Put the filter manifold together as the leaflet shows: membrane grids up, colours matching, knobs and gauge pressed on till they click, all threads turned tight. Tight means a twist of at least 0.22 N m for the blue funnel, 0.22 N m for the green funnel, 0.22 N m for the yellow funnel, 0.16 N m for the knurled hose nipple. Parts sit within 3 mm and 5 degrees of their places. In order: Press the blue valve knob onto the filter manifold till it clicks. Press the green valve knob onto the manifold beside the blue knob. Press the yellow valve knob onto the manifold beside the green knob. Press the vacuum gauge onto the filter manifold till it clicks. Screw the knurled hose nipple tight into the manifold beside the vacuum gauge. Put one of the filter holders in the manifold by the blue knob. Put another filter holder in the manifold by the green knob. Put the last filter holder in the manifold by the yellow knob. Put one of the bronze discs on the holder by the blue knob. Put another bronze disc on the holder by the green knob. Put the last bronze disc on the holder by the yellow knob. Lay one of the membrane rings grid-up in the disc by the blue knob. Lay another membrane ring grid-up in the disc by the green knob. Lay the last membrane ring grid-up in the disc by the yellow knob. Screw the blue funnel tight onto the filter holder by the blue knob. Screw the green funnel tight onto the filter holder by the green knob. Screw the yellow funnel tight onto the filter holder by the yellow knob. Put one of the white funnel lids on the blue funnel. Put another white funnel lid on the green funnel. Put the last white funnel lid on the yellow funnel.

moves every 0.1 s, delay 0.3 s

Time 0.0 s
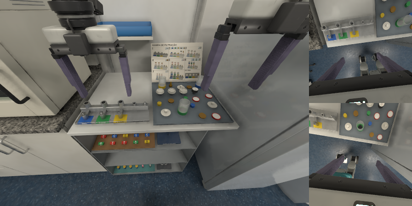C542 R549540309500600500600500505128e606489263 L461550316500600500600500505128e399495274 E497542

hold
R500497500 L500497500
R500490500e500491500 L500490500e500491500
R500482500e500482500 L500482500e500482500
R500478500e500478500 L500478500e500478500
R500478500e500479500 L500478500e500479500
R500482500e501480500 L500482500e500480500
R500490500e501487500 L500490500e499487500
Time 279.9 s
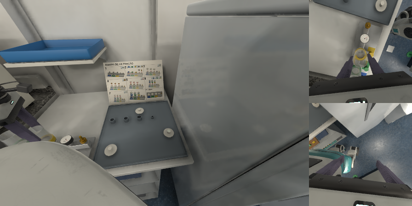C540 R560551216500600500585500447128e608505162 L380593311500600500543500410054e369531237 E531540

L500501500500553500500
L500501500500553500500
L500501500500553500500e500506500
L500500500500553500500
L500500500499553500500
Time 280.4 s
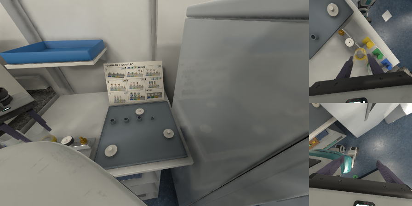C540 R560552216500600500585500447128e608505162 L380594311500600500439500421054e368536237 E531540

L500500500500549500500e499505502
L500500500500531500500
hold
hold
hold
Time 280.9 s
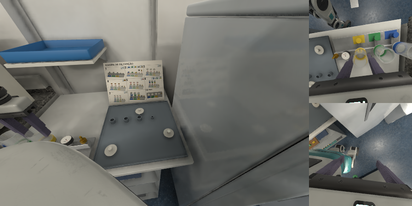C540 R560551216500600500585500447128e608505161 L380593311500600500400500492054e368538238 E531540

L500500500500500500510
hold
hold
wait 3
L500500500500488500500
L500500500500466500500
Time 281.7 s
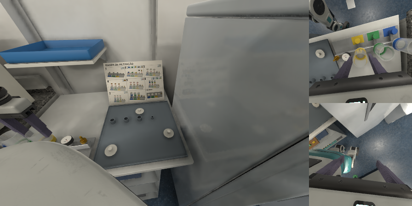C540 R560552216500600500585500447128e608505162 L380594311500600500400500496064e368538238 E531540

L500500500500450500500e500497500
L500500500500445500500
L500500500500445500500
L500500500500445500500e501495499
L500500500500445500500
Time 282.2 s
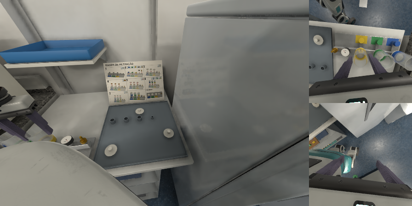C540 R560552216500600500585500447128e608505162 L380594311500600500417500445064e368537237 E531540

L500500500500445500500e500498499
L500499500500445500500
L500501500500446500500
L500501500500445500500e501494499
L500500500500445500500
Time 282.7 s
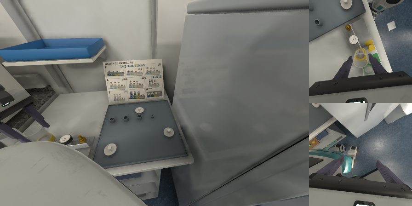C540 R560551216500600500585500447128e608504162 L380593311500600500505500400064e368533237 E531540

L500500500500445500500e500496499
L500500500500445500500
L500500500500445500500
L500500499500445500500e501495499
L500499500501445500500
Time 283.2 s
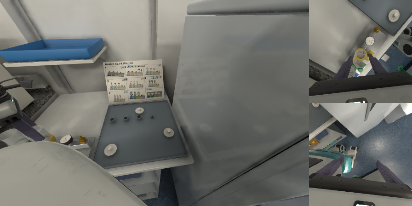C540 R560551216500600500585500447128e608505162 L380593311500600500589500454064e369530237 E531540

L500500500501446499500
L500500500500446499500
L500500500500445500500e501493501
L500500500500445500500
L500500500500445500500
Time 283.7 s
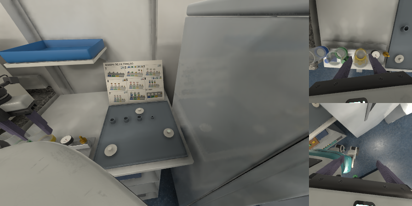C540 R560551216500600500585500447128e608505162 L380593311500600501590500543064e369526236 E531540

L500500500500445500500e502491500
L500500500500445500500
L500500500500445500500
L500500500501445500500e503491499
L500500500501445500500
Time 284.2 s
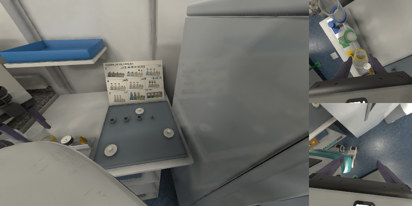C540 R560551216500600500585500447128e608505162 L380593311500600500498500600064e370520237 E531540

L500500500500445500500
L500500500500458500500
L500500501501480500500
hold
hold
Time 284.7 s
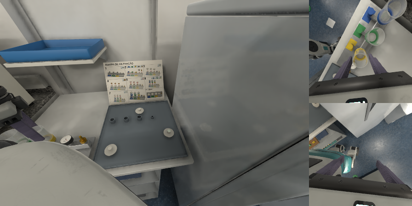C540 R560551216500600500585500447128e608505162 L380593311500600499414500551064e372513238 E531540

L500500500500500500460
L500500500500500500460
L500500500500500500460e499503499
Le499503499
L500500500500500500460
L500500500500500500490
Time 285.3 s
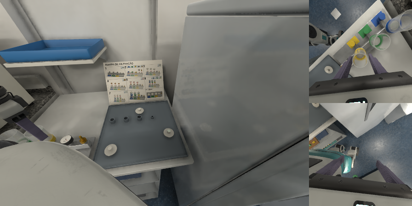C540 R560551216500600500585500447128e608505162 L380593311500600500409500542064e372514237 E531540

L500500500500512500490
L500500500500533500490
L500500500500547500500e496513499
L500500500500551500500
L500500500500551500500
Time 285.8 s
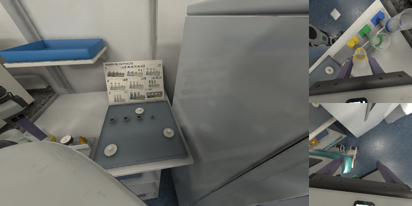C540 R560551216500600500585500447128e608505162 L380593311500600500412500548055e372514237 E531540

L500500500500551500500
L499500500500551500500e498510500
L499500500500551500500
L499500500500552501500e497512501
L499500500500552501500
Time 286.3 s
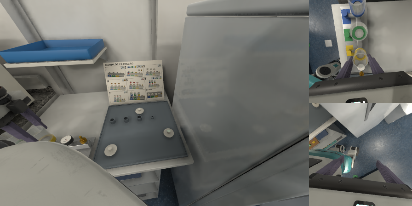C540 R560551216500600500585500447128e608505162 L380593311500600500496500600055e370521236 E531540

L499500500500551501500
L499500501500551501500
L499500501500552501500e498510501
L499500501501552501500
L499500501501551501500
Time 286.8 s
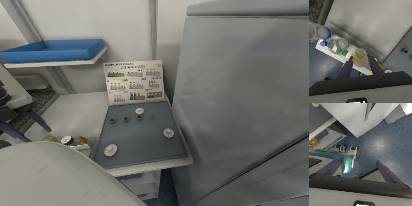C540 R560551216500600500585500447128e608505162 L380593311501600500580499560055e369526237 E531540

L499500501501551501500
L499500501501551501500e499509500
L500500501501552501500
L500500501501552501500
L500500501501551500500e500505500
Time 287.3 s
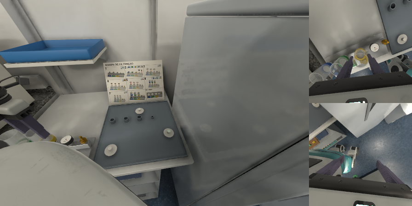C540 R560551216500600500585500447128e608505162 L380593311501600499595499468055e369530237 E531540

L500500501501551500500
L500500501501552500500e500507500
L500500501501552500500
L500500501501551500500
L500500501501551500500e499508499
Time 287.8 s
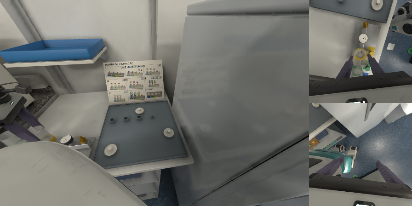C540 R560551216500600500585500447128e608505162 L380593311500600499536499407055e368532237 E531540

L500500501501552500500
L500500501501552500500
L500500500501551500500e501505500
L500500500500551499500
L500500500500551499500e499508501
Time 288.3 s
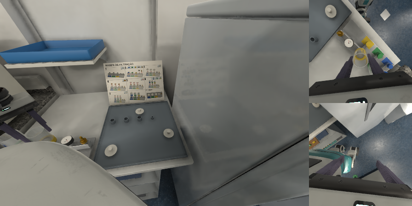C540 R560552216500600500585500447128e608505162 L380595311500600500435499424055e368536238 E531540

L500500500500540500500
L500500500500520500500
hold
hold
L500500500500499500510
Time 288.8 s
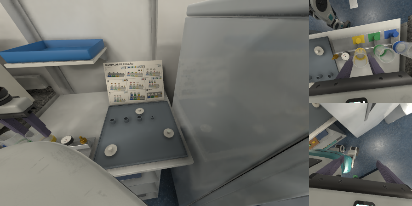C540 R560552216500600500585500447128e608505162 L380594311500600500400500497055e368538238 E531540

hold
hold
hold
hold
hold
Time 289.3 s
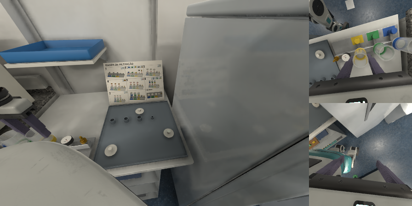C540 R560552216500600500585500447128e608505162 L380594311500600500400500498064e368538238 E531540

L500500500500497500500
L500500500500479500500
L500500500500459500500e500499498
L500500500500450500500
L500500500500449500500
L500499500500449500500e500497498
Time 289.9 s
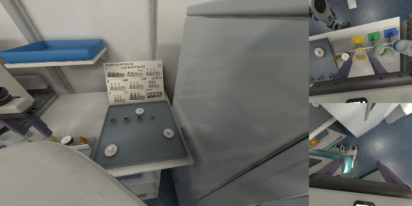C540 R560552216500600500585500447128e608505162 L380594311500600500403500476065e368537238 E531540

L500500500501448500500
L500500500500448500500
L501500500500449500500e500496500
L501500500500449500500
L500500500500449500500
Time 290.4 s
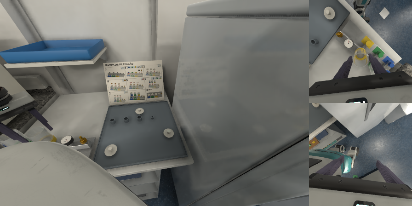C540 R560552216500600500585500447128e608505162 L380594311500600500465500406065e368535237 E531540

L500500500500449500500
L500500500500448500500e501495499
L500500500500448500500
L500500500500449500500e501496500
L499500500500449500500
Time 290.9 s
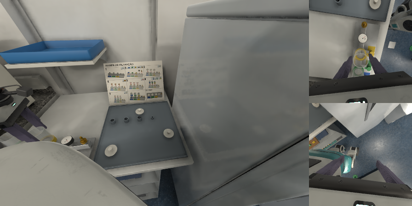C540 R560552216500600500585500447128e608505161 L380594311500600500549500413065e368533237 E531540

L500500500500449500500e500497499
L500499500500448500500
L500500500500448500500
L500500500500449500500
L500500500501449500500e501496498
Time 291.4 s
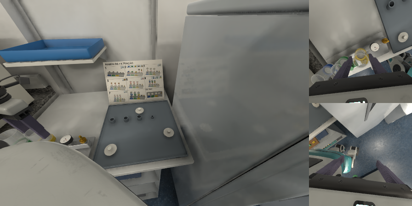C540 R560551216500600500585500447128e608504162 L380593311500600500600500501065e369528237 E531540

L500500500501448500500
L500500500500448499500
L500500500500449499500
L500500500500449500500e502492500
L500500500500449500500
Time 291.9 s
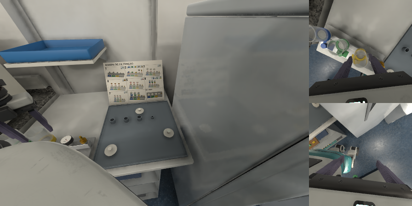C540 R560551216500600500585500447128e608505162 L380594311499600500563500578065e369525236 E531540

L500500500500449500500e502492500
L500500500500449500500
L501500500500448500500e502492500
L500500500500448500500
L500500500501452500500
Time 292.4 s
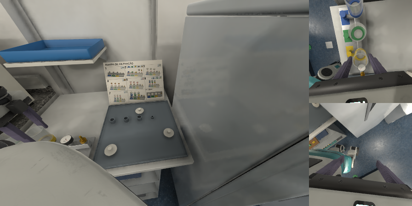C540 R560551216500600500585500447128e608505162 L380593311500600500472500596065e371519237 E531540

L500500500501470500500
hold
hold
L500500500500500500460
L500500500500500500460
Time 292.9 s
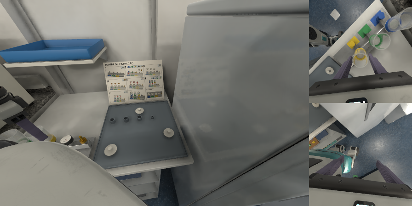C540 R560551216500600500585500447128e608504162 L380593311500600500409500542065e372514237 E531540

L500500500500500500460
hold
hold
L500500500500501500490
L500500500500504500490
L500500500500521500490e498506500
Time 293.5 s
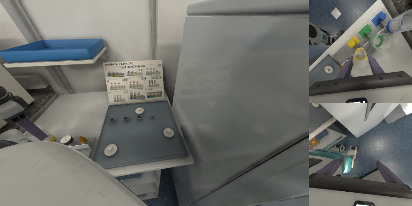C540 R560551216500600500585500447128e608504162 L380593311500600500409500541055e372514237 E531540

L500500500500541500500
L500500500500550500500e497511500
L500500500500551500500
L499500500500551500500e497512500
L499500500500552500500
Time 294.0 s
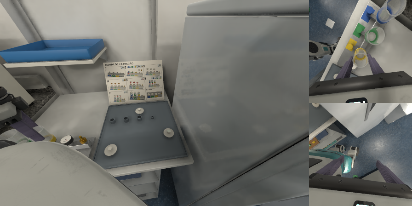C540 R560551216500600500585500447128e608505162 L380593311500600500441500581055e371518237 E531540

L499500500500552501500
L499500500500551501500e498509501
L499500501500551501500
L499500501500551501500
L499500501500552501500e498508500
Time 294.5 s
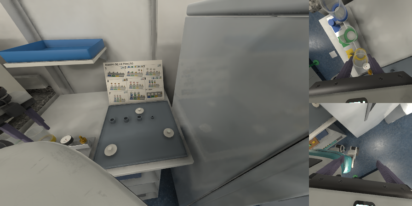C540 R560551216500600500585500447128e608505162 L380593311500600500524500597055e370522236 E531540

L499500501501552501500
L499500501501551500500
L499500501501551500500e499509500
L500500501501552501500
L500500501501552501500
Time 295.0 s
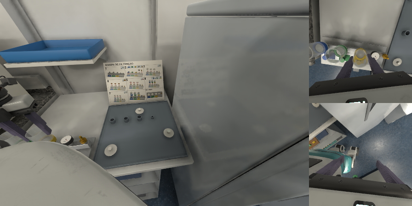C540 R560551216500600500585500447128e608505162 L380594311501600500597499526055e369527237 E531540

L500500501501551500500e500505500
L500500501501551500500
L500500501501552500500e499509500
L500500501501552500500
L500500501501551500500
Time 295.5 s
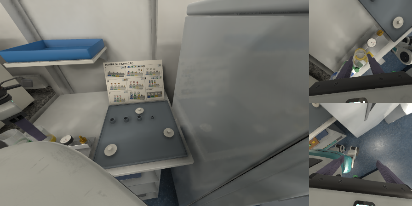C540 R560550216500600500585500447128e608504162 L380593311500600499582499443055e369529237 E531540

L500500501501551500500e500506500
L500500501501552500500
L500500501501552500500e500506501
L500500501501551500500
L500500501500551500500e499507500
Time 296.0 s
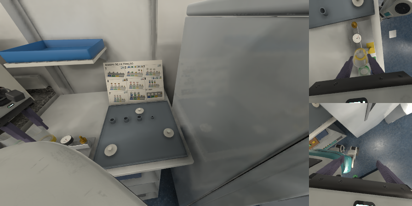C540 R560551216500600500585500447128e608504162 L380593311500600500498500400055e368533237 E531540

L500500500500551500500
L500500500500551499500
L500500500500552499500e500505499
L500500500500548500500
L500500500500530500500
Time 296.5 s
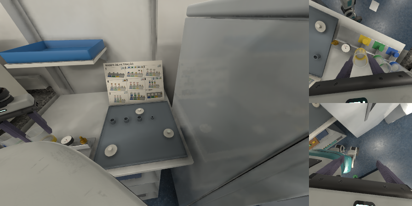C540 R560552216500600500585500447128e608505161 L380595311500600500417500445055e368537238 E531540

hold
hold
L500500500500500500500
hold
hold
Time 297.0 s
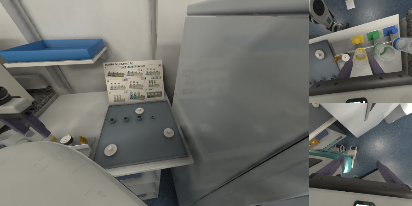C540 R560551216500600500585500447128e608505162 L380594311500600500400500497055e368537238 E531540

L500500500500500500510
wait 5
L500500500500489500500
L500500500500468500500e500499501
L500500500500453500500
L500500500500449500500e500499499
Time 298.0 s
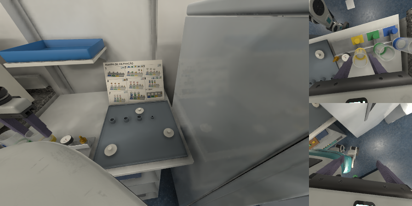C540 R560551216500600500585500447128e608505162 L380594311500600500400500495065e368537238 E531540

L500500500500449500500
L500500500500449500500
L500500500500448500500e500496498
L500500500500448500500
L500500500500449500500
